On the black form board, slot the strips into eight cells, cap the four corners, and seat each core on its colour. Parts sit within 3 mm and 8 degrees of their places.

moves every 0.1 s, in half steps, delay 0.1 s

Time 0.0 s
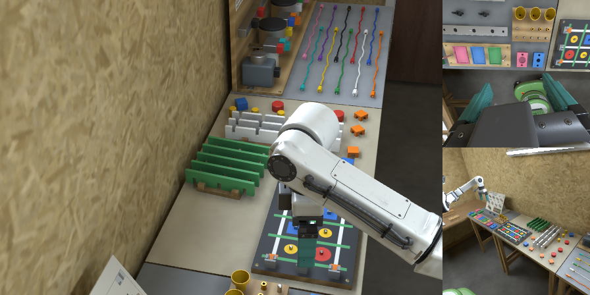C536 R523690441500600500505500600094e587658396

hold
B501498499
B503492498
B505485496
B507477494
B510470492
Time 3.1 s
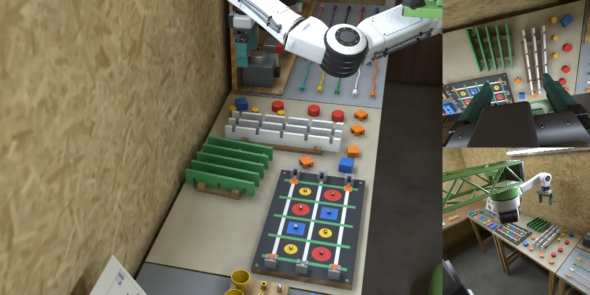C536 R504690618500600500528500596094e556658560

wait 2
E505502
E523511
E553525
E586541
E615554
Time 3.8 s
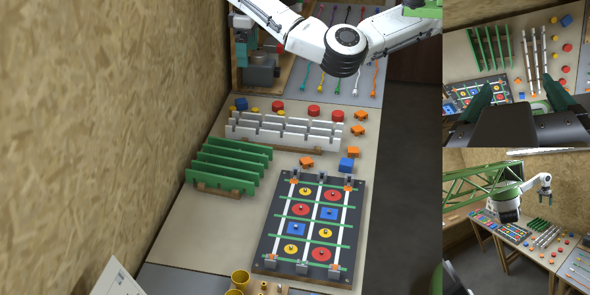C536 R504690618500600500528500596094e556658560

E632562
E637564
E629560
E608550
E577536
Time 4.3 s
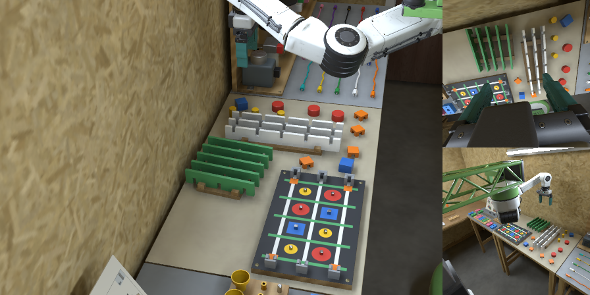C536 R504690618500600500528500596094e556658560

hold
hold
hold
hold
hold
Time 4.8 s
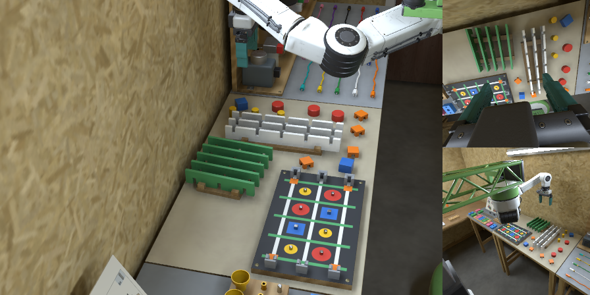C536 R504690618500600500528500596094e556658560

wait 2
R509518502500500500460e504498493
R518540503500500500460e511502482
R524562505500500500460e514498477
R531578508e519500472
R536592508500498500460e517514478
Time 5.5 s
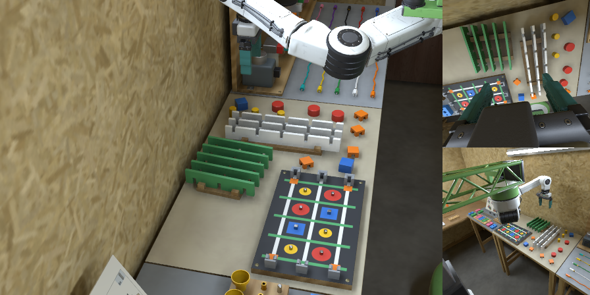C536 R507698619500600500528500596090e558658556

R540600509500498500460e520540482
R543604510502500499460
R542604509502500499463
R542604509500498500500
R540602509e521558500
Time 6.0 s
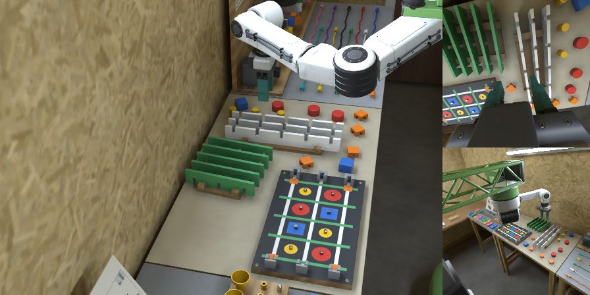C536 R518725621500600500527500596045e564669552

R538594510
R534584509e524558503
R529568506
R522550504
R511526503
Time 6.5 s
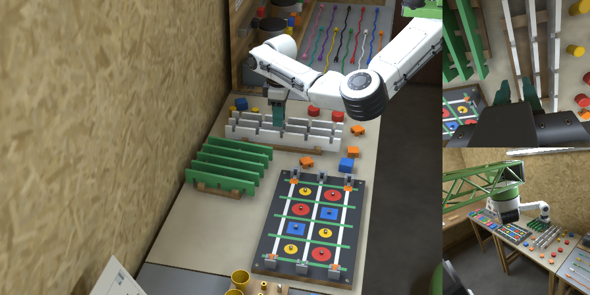C536 R527749623500600500526500597026e570684553

hold
R500500500
hold
R499502498
R500516500
R501532502
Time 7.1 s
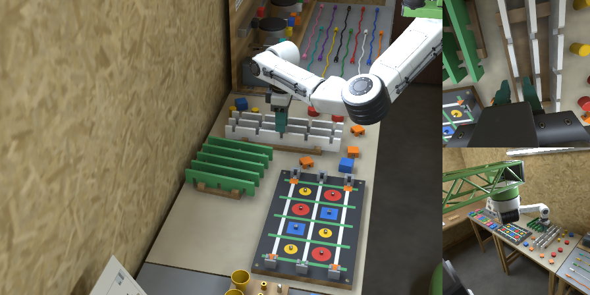C536 R529753624500600500526500596026e571686553

R501540502
R502540501500500500474
R502530499
R500518500
hold
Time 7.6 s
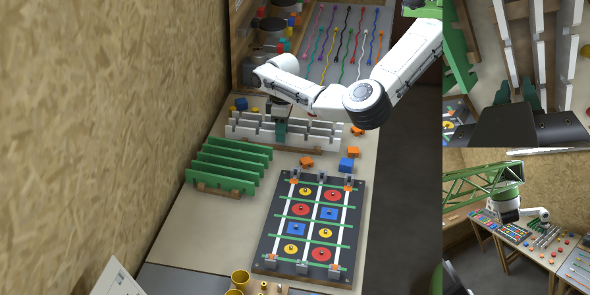C536 R529762624500600500526500597026e573691555

hold
hold
hold
hold
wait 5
R500482500
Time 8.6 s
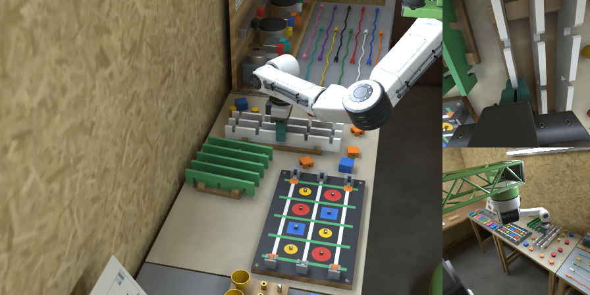C536 R529763624500600500526500596009e573692555

R500466500
R503460495500502500500e495476489
R505462488500506500500e497474484
R509466472500514500500
R515470458500520500500
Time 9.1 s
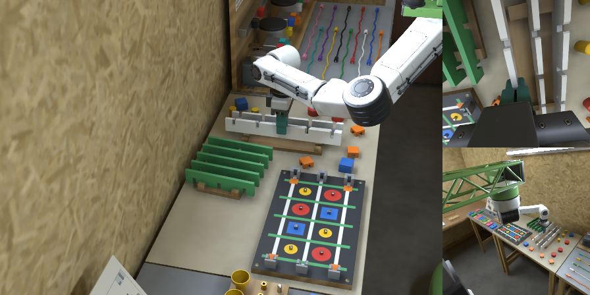C536 R529754622500600500529500596009e572687552

R521474442500528500500
R524478433499534498500
R526482426498536499500
R528486423498536501500e547466447
R528488423498538501500e551464448
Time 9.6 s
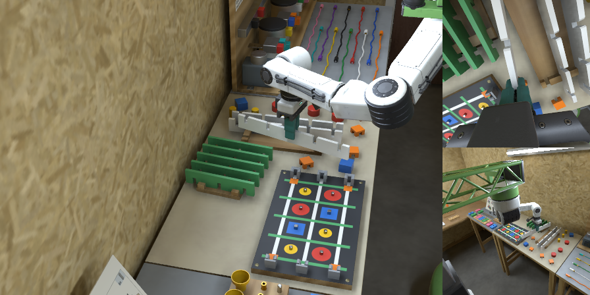C536 R535749605500600499556501583009e581681540

R527490421499538498500e554466451
R527492421499538498500
R527494421498538501500
R527494421498538501500
R527494421498538499500
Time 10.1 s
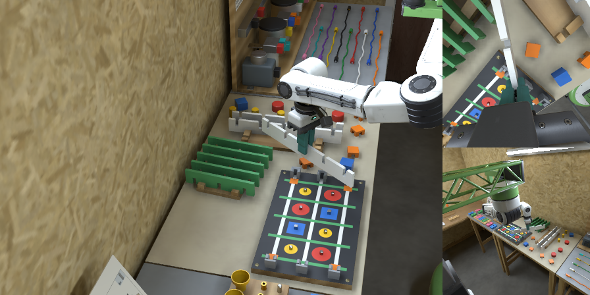C536 R542747584499600498581502558009e596672527

R527496421498538499500
R525498422499538498500
R527498421499540498500e559466474
R527498421498540501500
R527500421498538501500
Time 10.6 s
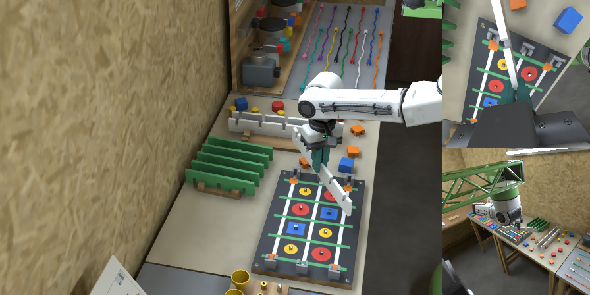C536 R550746563500600498597501526009e612664519

R527502421498538499500
R527504421498538499500
R525506422498538499500
R523510429499534498500
R521512438500530500500
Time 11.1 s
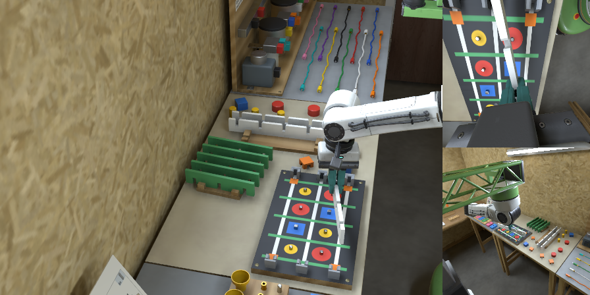C536 R557748542499600496600500491009e627659515

R519516451498526501500
R513518465498518501500
R505512482500510500500e502496499
Re500496500
hold
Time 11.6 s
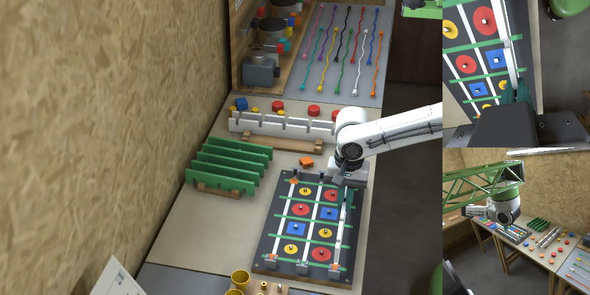C536 R560752532499600496596500474009e633659515

hold
hold
hold
R499506498
R499514498
R500518500498500501500
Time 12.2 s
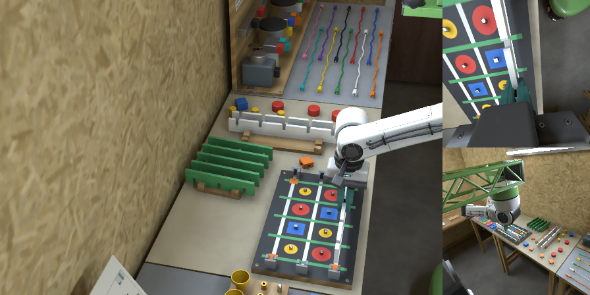C536 R560752532499600496597500474009e633659515

R501518502
R501518504500500500500
R501516502504500499500
R501518502506500498500
R500518500506500498500
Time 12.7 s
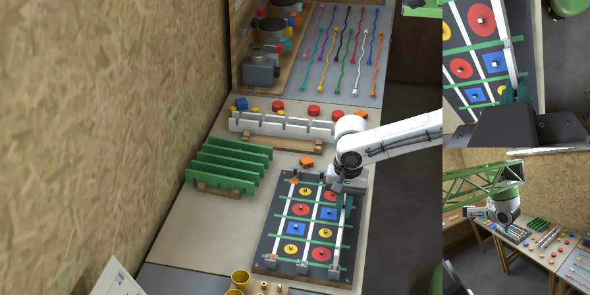C536 R560757532499600497597500474009e633662515

R500518500
R500514500502500499500
R500508500
hold
hold
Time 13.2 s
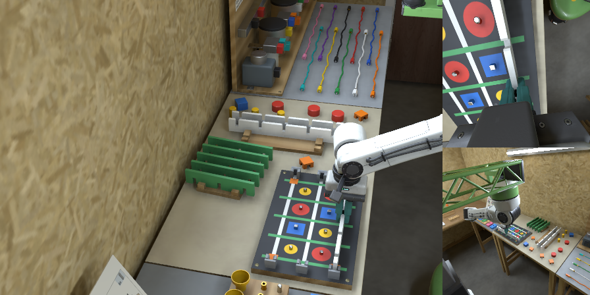C536 R560761532500600500596500474009e632666516

R500500500500500500513
R500498500
hold
hold
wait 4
R500482500
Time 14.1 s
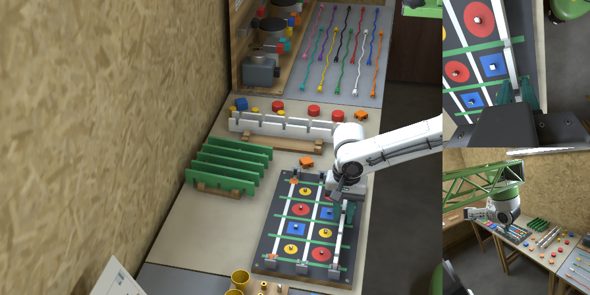C536 R560761532500600500596500474022e632666516

R500466500
R500456500
R499456504500498500500e498466494
R495462524500488500500e491474496
R488470545500480500504
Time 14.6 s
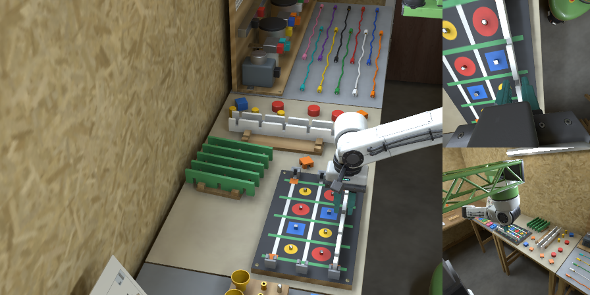C536 R560753532500600500597500474022e633660515

R482478566500472500500
R479484577500466500500
R477490584500464500500
R477494586502462499500
R475498586500460500500e439514512
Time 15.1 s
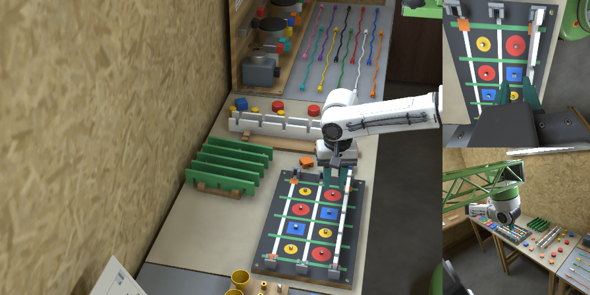C536 R555747550500600500600500500026e625660516

R475498586500460500500
R476502588500462500500
R476504588500462500500
R476504588500460500500
R475504586500460500500
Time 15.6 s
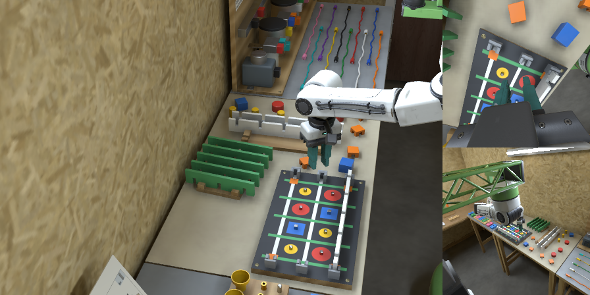C536 R548747573500600499593500536026e608666520

R475506586502460499500
R475506586500460500500
R478506588500462500500e432528547
R476506588500462500500
R475506586500460500500
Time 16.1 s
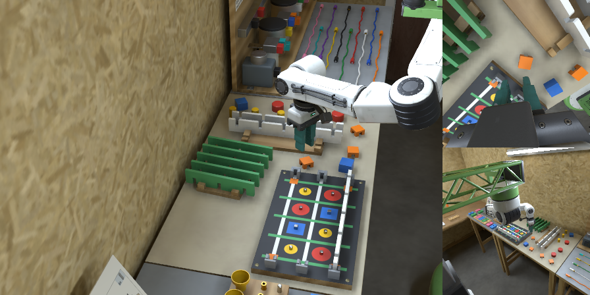C536 R542749596500600500575500567026e590675531

R475506586501460502500
R477506586501462502500
R477506586500462500500
R476506582500464500500e450520565
R480506575500466500500e457516560
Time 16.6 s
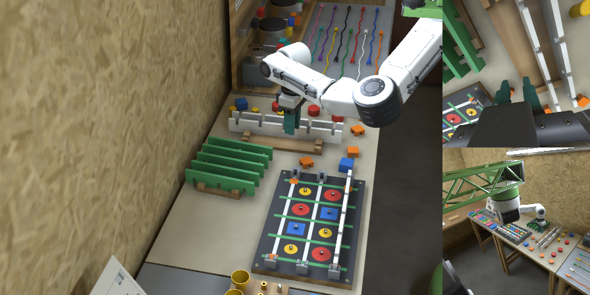C536 R535751619500600500546500589026e574684548

R484504559500474500500e468514549
R488504545501482502500e479512535
R492500523501490502500
hold
hold
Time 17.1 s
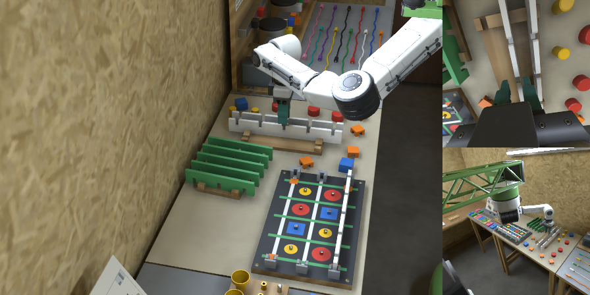C536 R531752634500600499526501597026e566687559

hold
R502516501
R505534503
R503542503
R500542500500500500474
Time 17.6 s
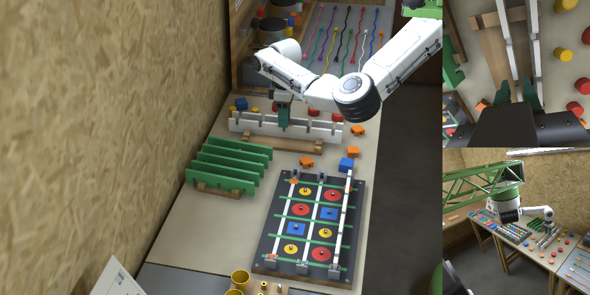C536 R532757634500600500526500597026e567689560

R500532500
R502518499
hold
hold
R500500500
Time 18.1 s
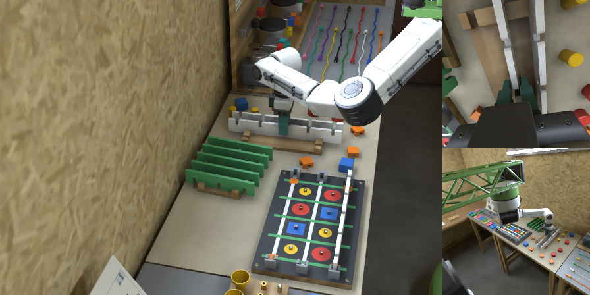C536 R532763634500600500526500597014e569693561

hold
hold
hold
R500486500
R500470500
R501462496500502500500e493478490
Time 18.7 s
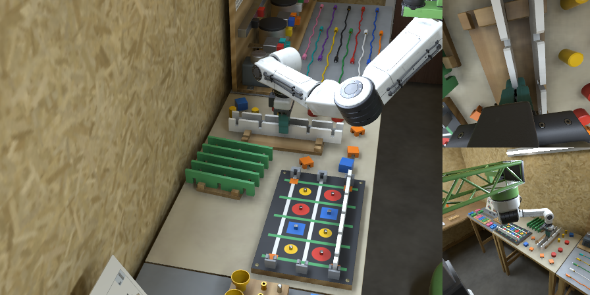C536 R532762634500600500526500597009e569692561

R501462489500506500500e496476485
R503466474500512500500e505476474
R504470455500520500500e515474460
R507476440500528500500e525472449
R508480429500534500500e531470443
